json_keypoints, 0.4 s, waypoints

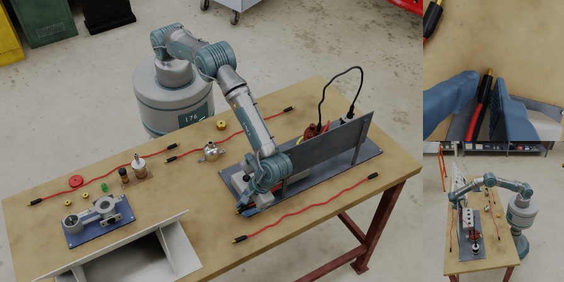R 676 -128 33, -30 -26 -92, -95 8 29, 21. Base. Camera 1316 -593 1212, -59 34 -73, 55 83 -6
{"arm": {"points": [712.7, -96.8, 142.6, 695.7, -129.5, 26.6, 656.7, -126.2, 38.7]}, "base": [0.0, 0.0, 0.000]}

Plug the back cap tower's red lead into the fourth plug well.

{"arm": {"points": [711.5, -95.8, 142.2, 684.4, -127.7, 29.2, 665.2, -126.1, 35.2]}}
